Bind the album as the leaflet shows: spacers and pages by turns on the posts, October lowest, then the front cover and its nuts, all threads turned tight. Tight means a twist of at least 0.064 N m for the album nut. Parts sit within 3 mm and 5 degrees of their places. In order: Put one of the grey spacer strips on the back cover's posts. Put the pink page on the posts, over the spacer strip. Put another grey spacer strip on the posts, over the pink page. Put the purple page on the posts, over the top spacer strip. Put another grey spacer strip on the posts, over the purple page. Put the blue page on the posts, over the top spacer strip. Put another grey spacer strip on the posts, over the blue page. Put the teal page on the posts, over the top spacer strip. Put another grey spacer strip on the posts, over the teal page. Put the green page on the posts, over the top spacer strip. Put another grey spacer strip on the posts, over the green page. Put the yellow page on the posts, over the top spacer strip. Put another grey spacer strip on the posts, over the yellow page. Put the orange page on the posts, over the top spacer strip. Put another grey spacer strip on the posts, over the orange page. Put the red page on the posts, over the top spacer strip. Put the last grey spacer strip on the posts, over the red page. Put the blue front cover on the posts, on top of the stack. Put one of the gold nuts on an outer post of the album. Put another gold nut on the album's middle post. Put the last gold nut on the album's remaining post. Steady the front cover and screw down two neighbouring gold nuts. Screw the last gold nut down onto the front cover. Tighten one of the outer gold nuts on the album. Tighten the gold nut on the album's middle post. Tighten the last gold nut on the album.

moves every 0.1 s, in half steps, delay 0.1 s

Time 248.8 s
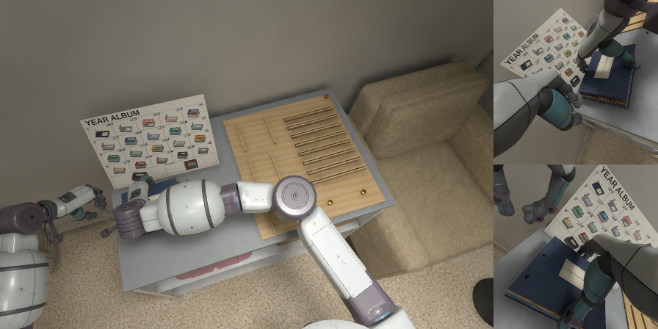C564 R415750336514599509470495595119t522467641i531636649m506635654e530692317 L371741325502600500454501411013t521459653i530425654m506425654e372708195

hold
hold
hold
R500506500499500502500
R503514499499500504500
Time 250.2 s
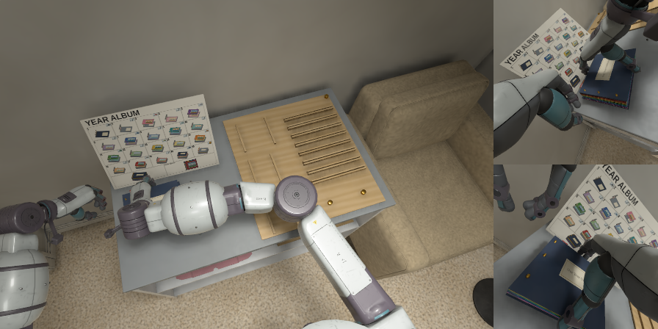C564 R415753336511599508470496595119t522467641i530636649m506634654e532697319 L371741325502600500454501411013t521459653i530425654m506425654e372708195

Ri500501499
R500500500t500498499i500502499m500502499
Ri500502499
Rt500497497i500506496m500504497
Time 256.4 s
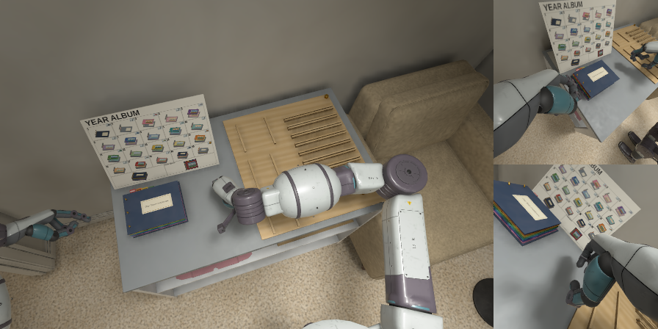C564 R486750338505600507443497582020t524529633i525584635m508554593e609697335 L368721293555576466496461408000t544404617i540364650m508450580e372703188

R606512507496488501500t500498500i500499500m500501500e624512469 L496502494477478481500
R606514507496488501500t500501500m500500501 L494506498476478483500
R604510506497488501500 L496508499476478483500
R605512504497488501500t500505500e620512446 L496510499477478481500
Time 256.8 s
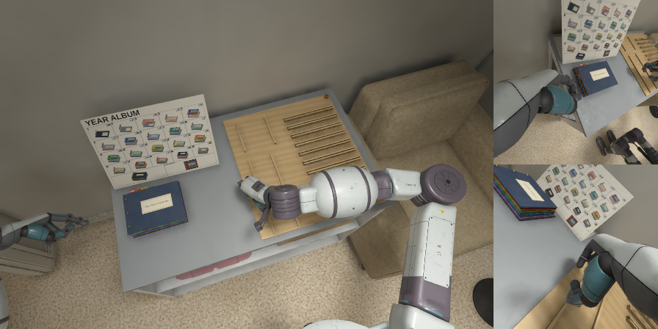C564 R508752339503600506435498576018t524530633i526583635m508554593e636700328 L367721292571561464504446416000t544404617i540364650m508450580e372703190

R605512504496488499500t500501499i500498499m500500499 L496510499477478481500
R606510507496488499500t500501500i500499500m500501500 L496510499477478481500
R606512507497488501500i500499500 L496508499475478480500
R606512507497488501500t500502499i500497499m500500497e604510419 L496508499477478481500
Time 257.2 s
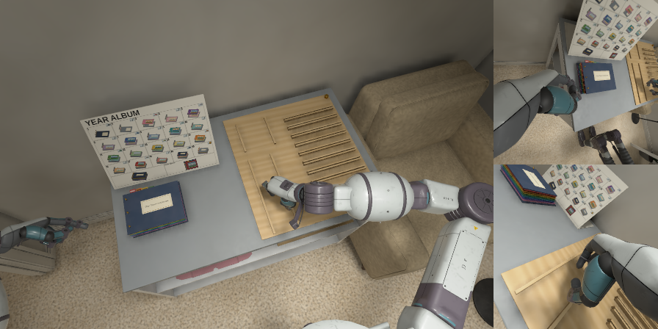C564 R531754340503600504429499570015t524533633i526582635m508554593e661703315 L367722292584544468508431428000t544404617i540364650m508450580e372704191

R606512507497488501500t500501500i500501500m501500500e600506413 L499508497477478481500
R605510504497488501500i500501500m500500501e590506409 L498510495477478481500
R603510503496488501500m500500502 L497510497477478481500
R602510505496488501500 L497508497477478481500
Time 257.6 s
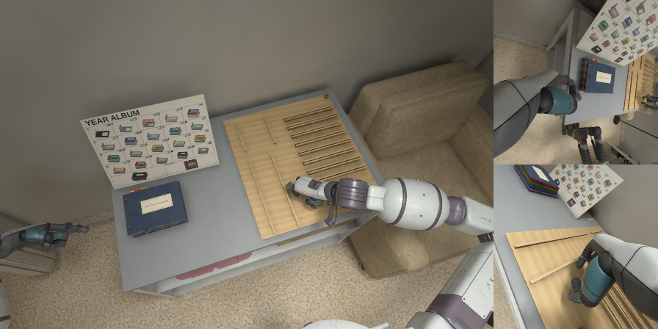C564 R553757341501600503422499563014t524534633i526582635m508554593e682706297 L367723292594526477508419442000t544404617i540364650m508450580e372706191

R597512508498488499500 L497510497476478483500
R587512506498490499500 L499508497476478483500
R571508504497492501500 L499508497477478481500
R554506503498494499500 L498508495477478481500
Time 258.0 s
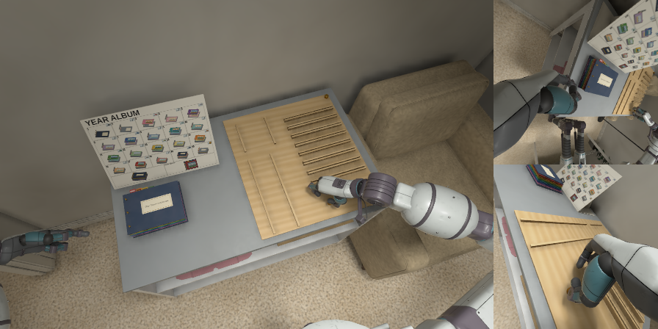C564 R573759342500600502417499556014t524534633i526582635m508554593e696708279 L367724292599510489505409459000t544404617i540364650m508450580e372707189

R535504502498496499500 L498510495477476481500
R521502501 L499510496477476481500
R510502502 L499508496477478481500
L499508496477478481500
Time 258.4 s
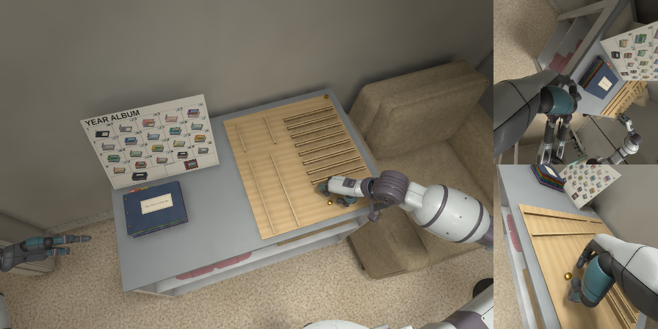C564 R580760342500600501416499554014t524534633i526582635m508554593e700708271 L367725291600495506497403475000t544404617i540364650m508450580e372709185

L499506496477478481500
L500506494478480484500
L500506494483484488500
L501504498487486489500
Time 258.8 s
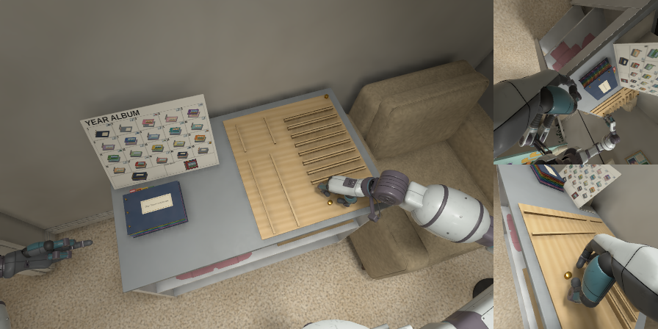C564 R580760342500600501416499554014t524534633i526582635m508554593e700708271 L367726291596485523487401490000t544404617i540364650m508450580e372709180

L500502500492490493500
R500500500 L501502498495494496500
L501500498497498497500
hold
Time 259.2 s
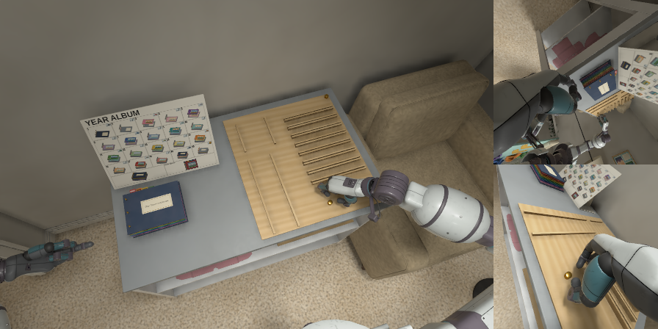C564 R580760342500600501416499554014t524534633i526582635m508554593e700708271 L367726291594481530482402494000t544404617i540364650m508450580e373709176

hold
hold
hold
R496510494
R491522490
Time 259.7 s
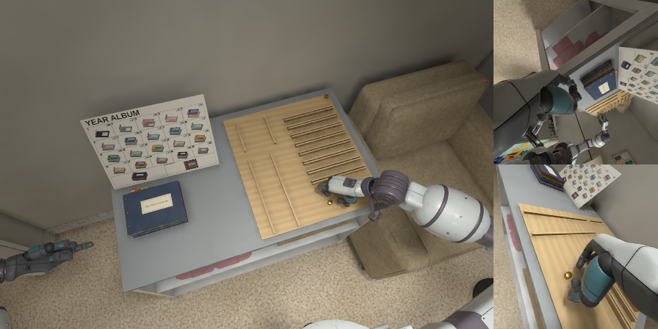C564 R580760342500600501416499554014t524534633i526582635m508554593e700708271 L367726291594481530482402495000t544404617i540364650m508450580e372710176

R491528490
R496526494
R499522497
R500518500
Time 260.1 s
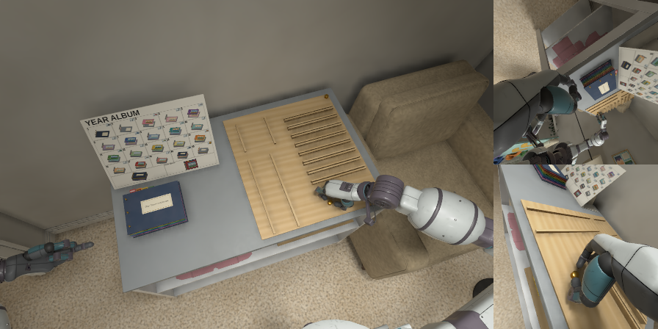C564 R578766340500600501416500554014t524534633i526582635m508554593e700709271 L367726291594481530482402495000t544404617i540364650m508450580e372710176

hold
hold
hold
R500502500t500503500i500497500
Rt500505500i500495500
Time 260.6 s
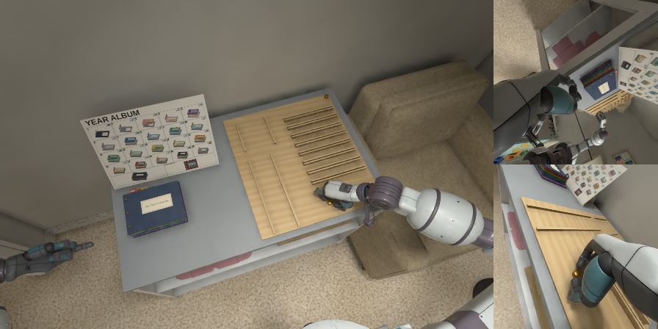C564 R578767340500600501416499554014t524534633i526582635m508554593e700709271 L367726291594481530482402495000t544404617i540364650m508450580e372710176

R500502500
Ri500496500
Ri501496500
Rt500501500i501496500
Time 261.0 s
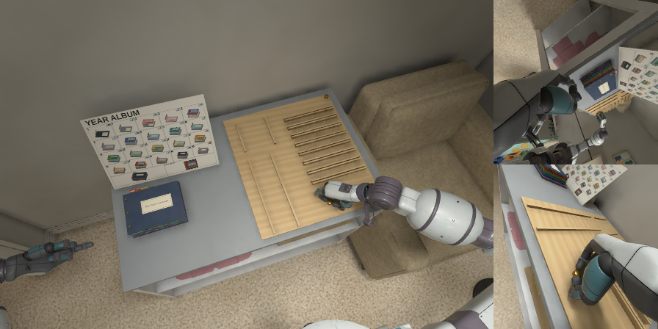C564 R578768340500600501416499554006t524539633i526577635m508554593e700709271 L367726291594481530482402495000t544404617i540364650m508450580e372710176

Rt500502500i501496500
Rt500499500i499500500
Rt500501499i500499499m500500498
R500502500t500504498i500497498m500499496
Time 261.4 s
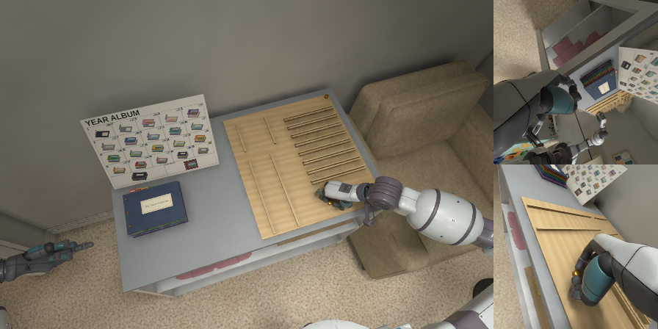C564 R578768340500600501416499554006t524539633i527575635m508554593e700709271 L367726291594481530482402495000t544404617i540364650m508450580e372710176

Rt501505498i501496498
Rt501505498i501495498m500500496
Ri501495499m500500496
Rm500500496
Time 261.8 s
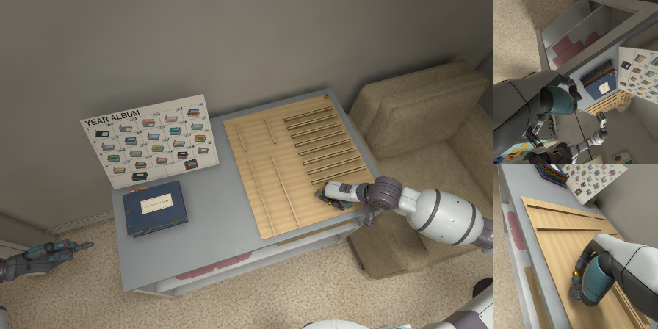C564 R578768340500600501416499554003t524540632i527574634m508554588e700709271 L367726291594481530482402495000t544404617i540364650m508450580e372710176

Rm500500496
R500498500t500505499m500500496
R500480500
R496460501m500500496
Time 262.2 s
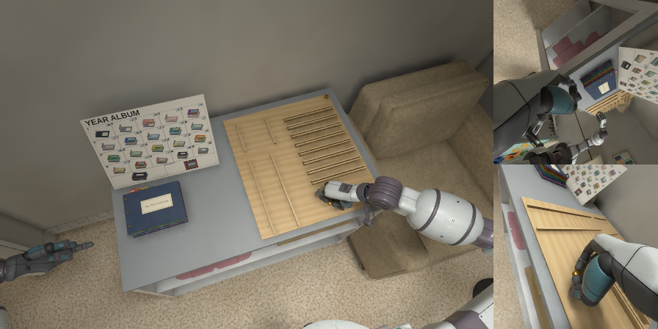C564 R578767340500600501416499554003t524540633i527573635m508554583e700709271 L367726291594481530482402495000t544404617i540364650m508450580e372710176

R468450501500498500500e488486528
R434454499500496500500e465484560
R408468501t501505498m500502499e448490583
R394480500500498500500e439492593 Le500496500
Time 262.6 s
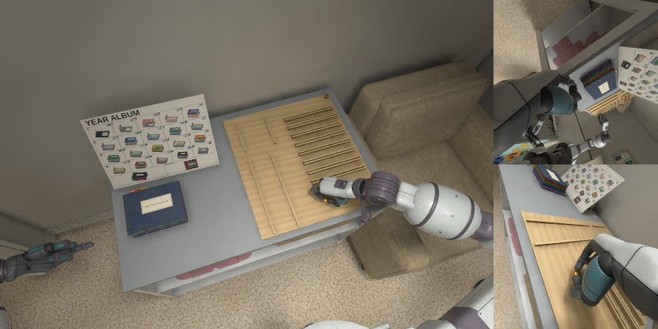C564 R569758340500600501415499553003t524540633i527574635m508554579e697707277 L367726291594481530482402495000t544404617i540364650m508450580e373709176

R389488500500496500500e430488594
R389486500
R390490498499498502500
R390494498499498502500e412496583
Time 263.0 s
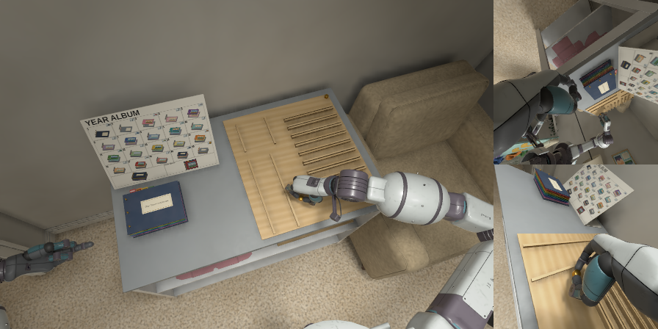C564 R546755340500600501414500551004t524540633i527574635m508556579e682705297 L367726291594481530482402495000t544404617i540364650m508450580e373708176

R387492499502496501500e412492579
R388490498502496501500e403486573
R390488498
R390490498501498503500
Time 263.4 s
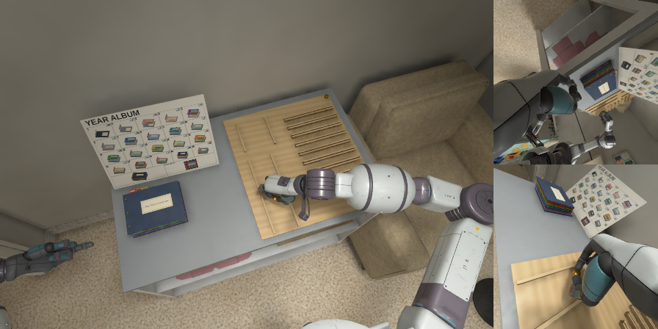C564 R522753340501600501413500549004t524540633i527574635m508556579e662703315 L367726291594481530482402495000t544404617i540364650m508450580e372709176

R390492498e397494554
R389494500500496500500e395488549
R390492498e397492543
R390492498e397496537
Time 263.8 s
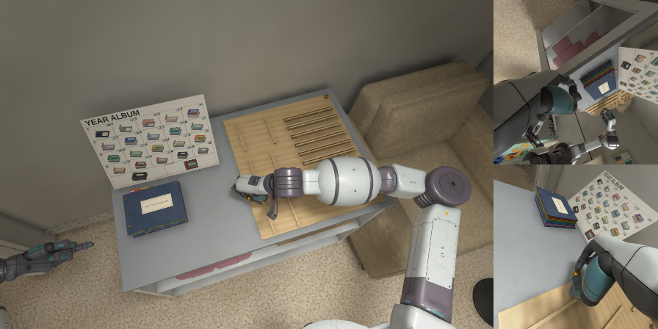C564 R499751340501600500412500548004t524540633i527574635m508556579e639701327 L367726291594481530482402495000t544404617i540364650m508450580e372709176

R392490499501498503500e395494530
R391488501501496503500e396490524
R390490498e395494519
R390490498502498501500e393494514
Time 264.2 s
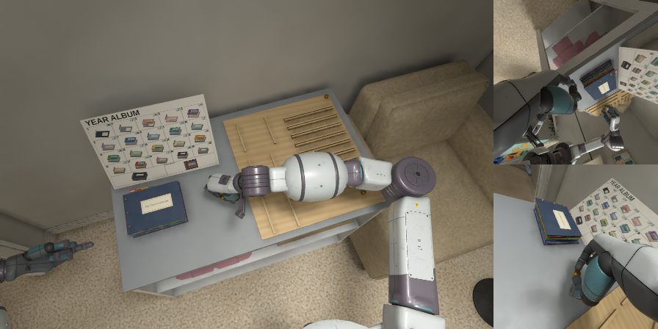C564 R475749340501600500411500546004t524540633i527574635m508556579e616699334 L367726291594481530482402495000t544404617i540364650m508450580e372709176

R389492500502498501500e395494508
R391492501501496503500e397492503
R391492501
R392492499501498503500
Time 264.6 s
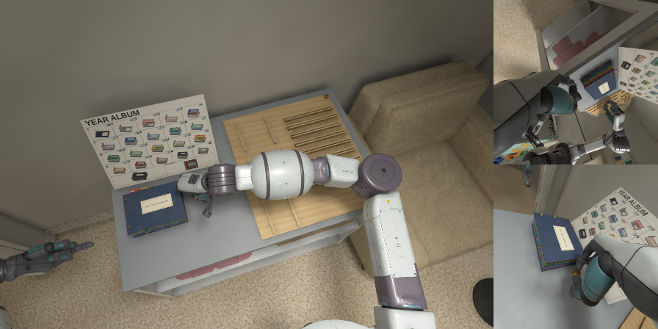C564 R452747340501600500410501544004t524540633i527574635m508556579e592698336 L367726291594481530482402495000t544404617i540364650m508450580e372709176

R390492498502498501500e396496488
R389492500502498501500e392494482
R389490500503498503500e397500478
R391492501501496503500e393502472
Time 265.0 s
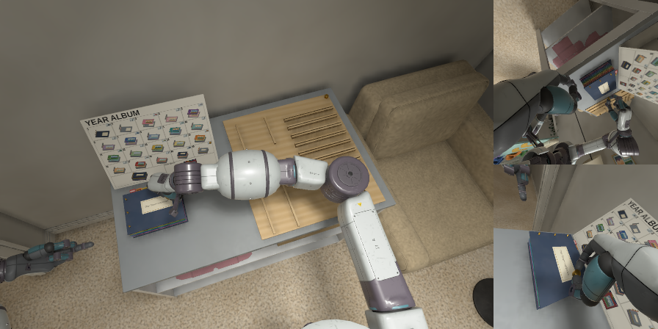C564 R428745340501600500410501543004t524540633i527574635m508556579e569697333 L367726291594481530482402495000t544404617i540364650m508450580e372709176

R391492501e392500465
R391494501e392500458
R396498500503498503500e395506455
R404504501t502505498e405510452
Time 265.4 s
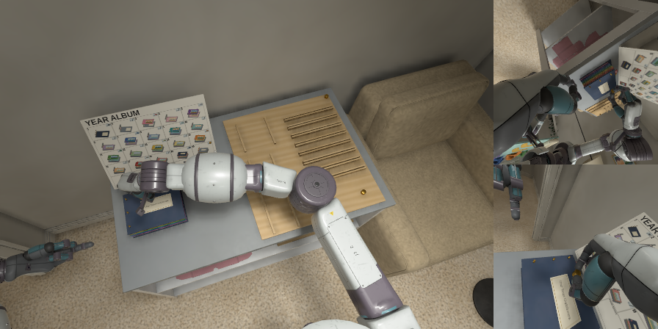C564 R404744340501600500409501541004t524540633i527574635m508556579e545697325 L367726291594481530482402495000t544404617i540364650m508450580e372709176

R428516504504498501500e425516460
R456526503e458516474
R482528504501498503500
R496520505
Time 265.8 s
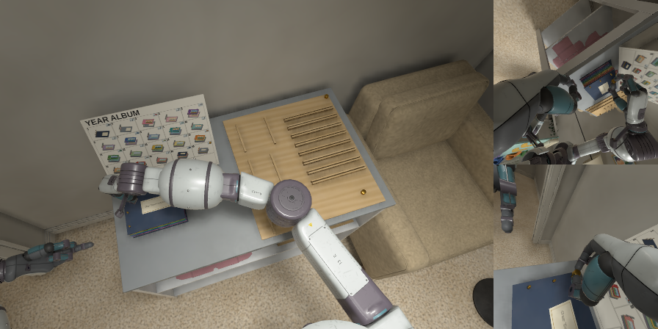C564 R391748339501600501408501539004t525540633i527574635m508556579e528700316 L367726291594481530482402495000t544404617i540364650m508450580e372709176

R501512503
hold
R500500500502500501500
hold
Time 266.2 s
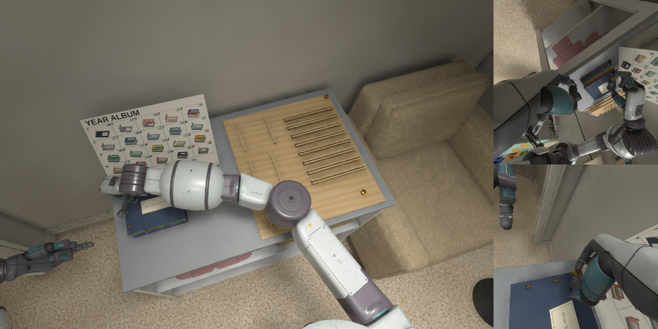C564 R390750340500600501408500539004t525540633i527574635m508556579e528702316 L367726291594481530482402495000t544404617i540364650m508450580e373709176

hold
hold
hold
R499502504
R498506506
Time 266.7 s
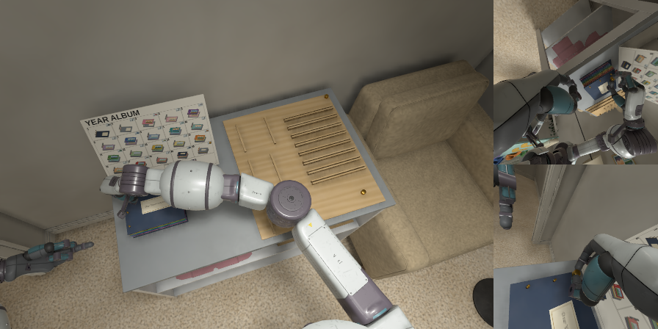C564 R390750340500600501408500539004t525540633i527574635m508556579e528702317 L367726291594481530482402495000t544404617i540364650m508450580e372709176

R496508505
R496508505
R499506504
R500504500
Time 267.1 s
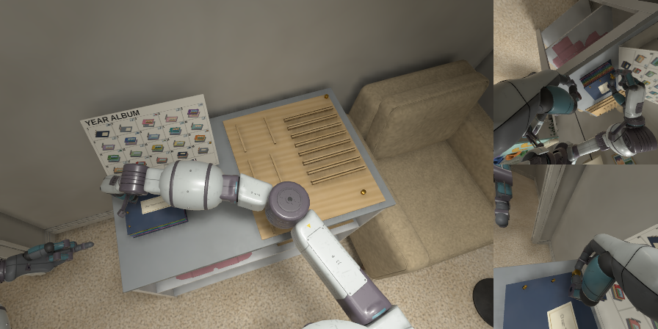C564 R390751341500600501408500539004t525540633i527574635m508556579e527703316 L367726291594481530482402495000t544404617i540364650m508450580e372709176

R500504500
R500506500
R500508500
R500506500500502500500
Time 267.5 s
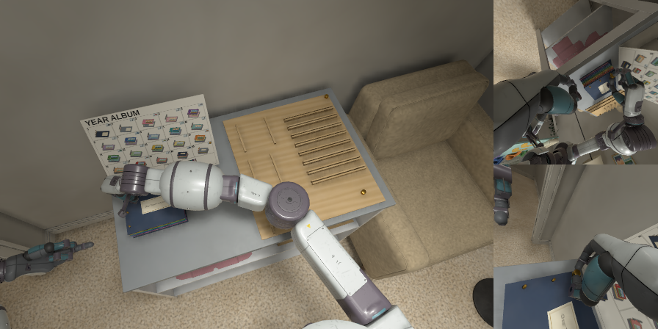C564 R390752341500600501408499539004t525540633i527574635m508556579e527704316 L367726291594481530482402495000t544404617i540364650m508450580e372709176

R500504500500514500500
R501500498500526500500
R501498498500532500500e493480495
R501500498500530500500
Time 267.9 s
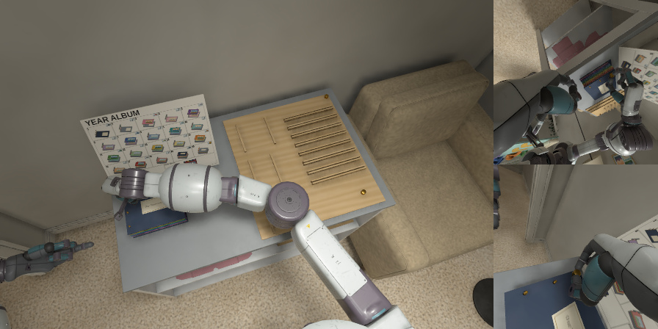C564 R390753341500600501414499550004t525540633i527574635m508556579e527703316 L367726291594481530482402495000t544404617i540364650m508450580e372709176

R501500498500518500500
R500500500
hold
hold
Rt500502500i500497499
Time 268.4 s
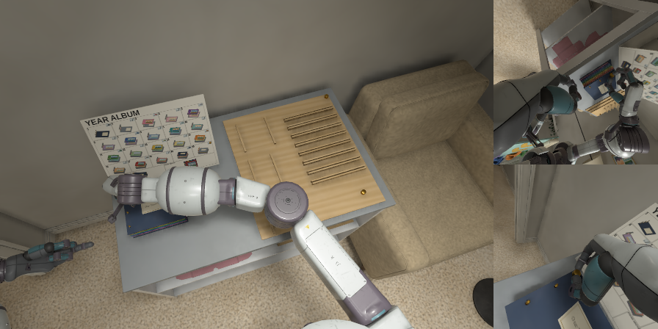C564 R390753341500600501420499559005t524540633i527574635m508556579e526701315 L367726291594481530482402495000t544404617i540364650m508450580e372709176

Rt500499500i500499500
Ri500501500
hold
Rt500499500i500501500
Ri500501500
Rt500494501i499506500m500500501
Rt500494500i499509499m500499506
Rt500496500i499507500m500498509
Ri499502500m500498509
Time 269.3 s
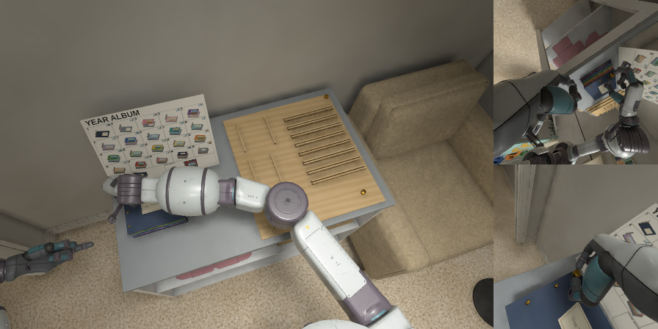C564 R390753341500600501420499559013t524534634i526580635m508555581e526701315 L367726291594481530482402495000t544404617i540364650m508450580e372709176

R500488500t500501500m500500507
R500468500m500501505e499476497
R511450500
R532442501
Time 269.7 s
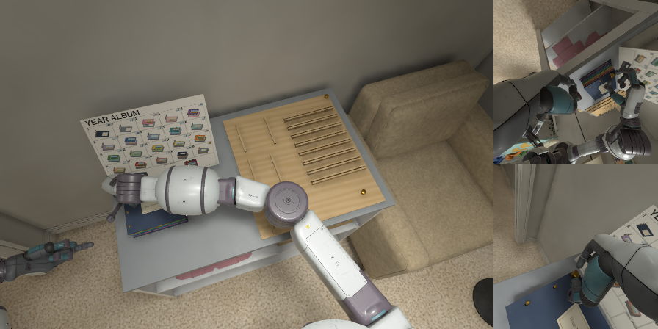C564 R390750341500600501420499560014t524534633i526583635m508554591e526699315 L367727291594481530482402495000t544404617i540364650m508450580e372709176

R560454505
R587476506e591482548
R604496506498498499500e609490552
R609506506e608496548
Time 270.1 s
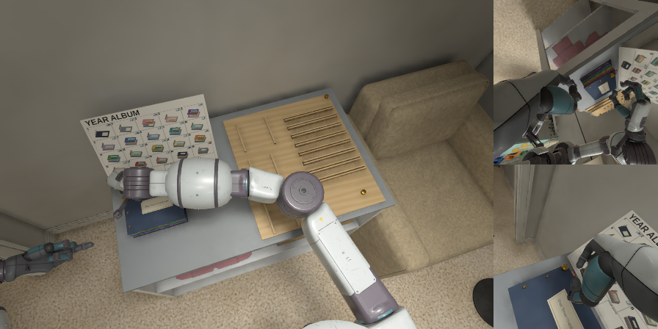C564 R402741342500600502420499560014t524534633i526583635m508555592e538693322 L367726291594481530482402495000t544404617i540364650m508450580e372709176

R609508506e606500541
R609510506e608504535
R609510506498498499500e611504530
R611512504e611500523
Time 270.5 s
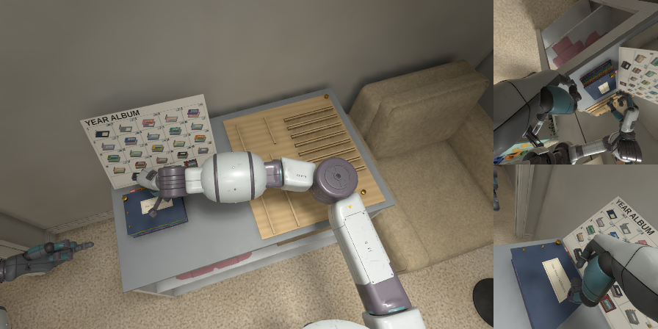C564 R425742343499600502419498559014t524534633i526583635m508555592e562692331 L367726291594481530482402495000t544404617i540364650m508450580e372709176

R611512504e606502518
R609510506e604506512
R609512506e608508507
R609512506e604504502
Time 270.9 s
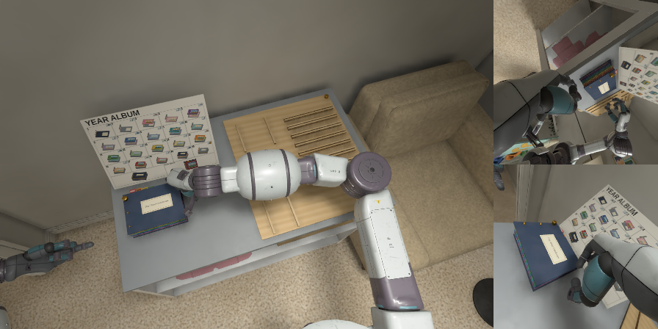C564 R448745344499600502419498558014t524534633i526583635m508555592e585693335 L367726291594481530482402495000t544404617i540364650m508450580e372709176

R611512506499498497500e608506497
R611512506e607512492
R609512506e605512487
R609512506e607512481
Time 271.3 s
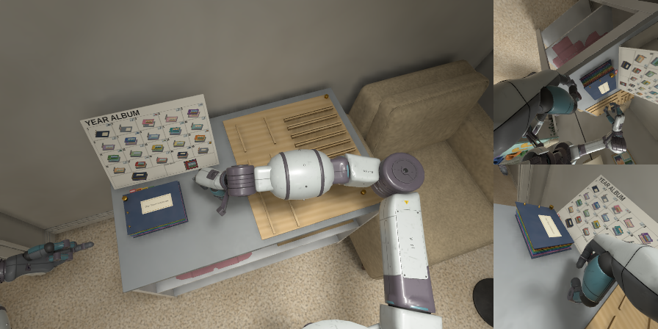C564 R471747345499600502418498558014t524534633i526583635m508555592e609695334 L367726291594481530482402495000t544404617i540364650m508450580e372709176

R611510506e607508475
R611510506498498499500e607508469
R611510506e605512464
R609512506e607512458
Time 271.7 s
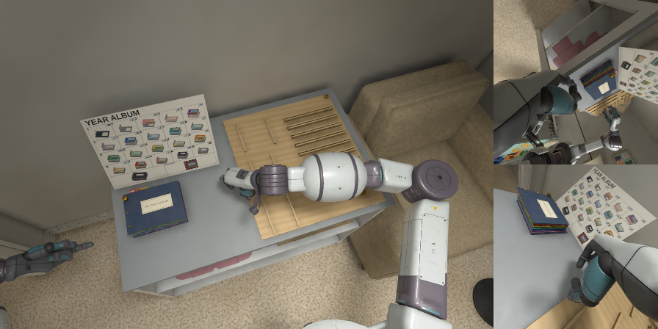C564 R494749346499600502418498557014t524534633i526583635m508555592e632697329 L367726291594481530482402495000t544404617i540364650m508450580e372709176

R609512506499500497500e597510455
R609510506e595510449
R609510506499498497500e600512443
R611510506e595510437
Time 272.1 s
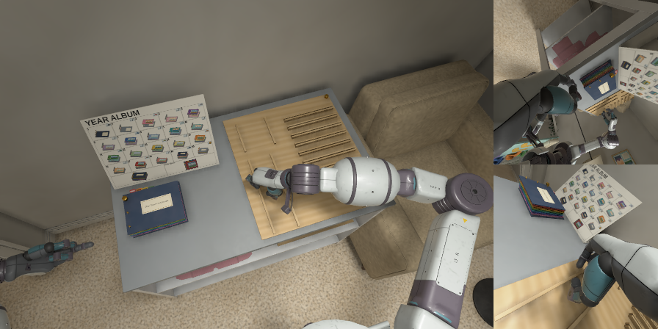C564 R518751347499600501418499557014t524534633i526583635m508555592e654700319 L367726291594481530482402495000t544404617i540364650m508450580e372709176

R611510506e593510432
R609510506e588510428
R609510506
R609512506
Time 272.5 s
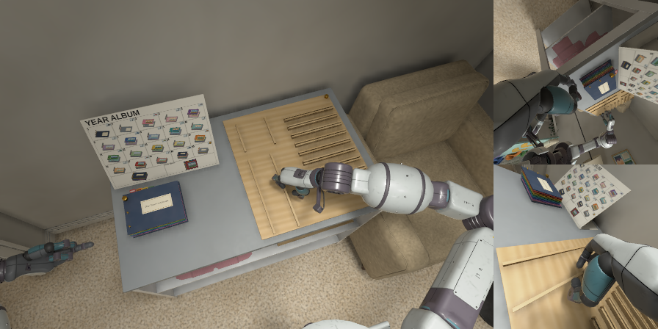C564 R541753348499600501417499556014t524534633i526583635m508555592e674702305 L367726291594481530482402495000t544404617i540364650m508450580e372709176

R609512506
R609510506499498497500
R609510506
R609510506
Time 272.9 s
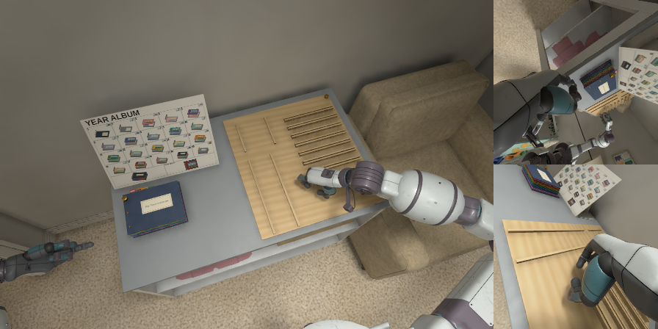C564 R564756349500600501417499555014t524534633i526583635m508555592e690706287 L367726291594481530482402495000t544404617i540364650m508450580e373708176

R609510506
R611510506
R607510505
R602510505
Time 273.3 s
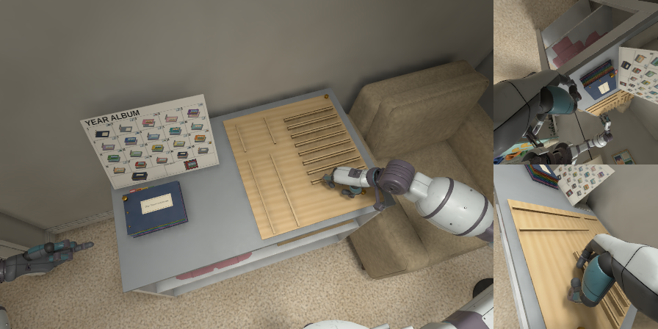C564 R588758350500600501416499555014t524534633i526583635m508555592e701707269 L367726291594481530482402495000t544404617i540364650m508450580e372708176

R590508505500498500500
R571506503
R552506502
R535504502499500497500e506506483
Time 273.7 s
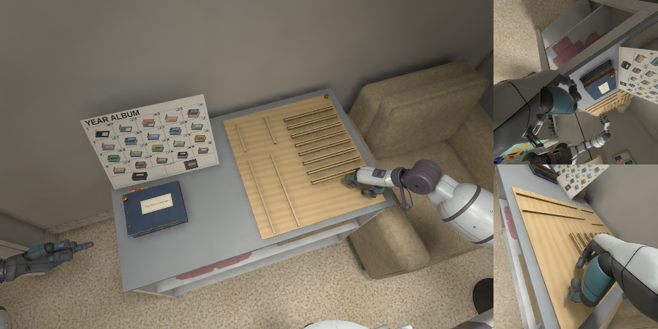C564 R607760350499600501416499554014t524534633i526583635m508555592e707707255 L367726291594481530482402495000t544404617i540364650m508450580e373708176

R520502503e503506492
Re501502498
hold
hold
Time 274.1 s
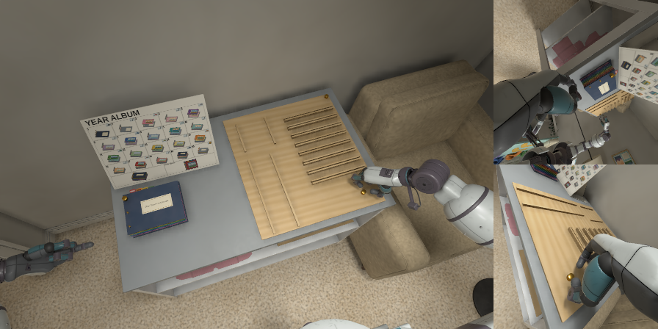C564 R612760351500600501416500554014t524534633i526583635m508555592e708708253 L367726291594481530482402495000t544404617i540364650m508450580e372709176

hold
hold
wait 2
R499512497
R497524497
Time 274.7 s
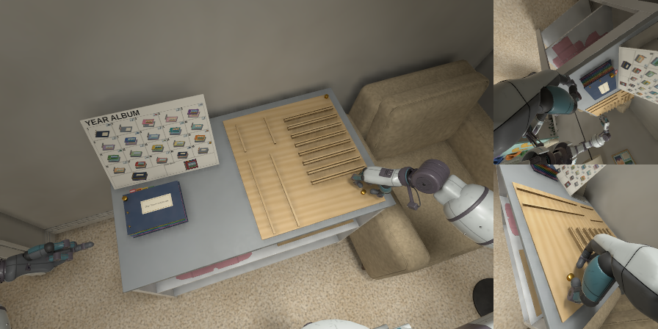C564 R612760351500600501416500554014t524534633i526583635m508555592e708708253 L367726291594481530482402495000t544404617i540364650m508450580e372709176

R499528497
R500526500
R500522500
R500516500
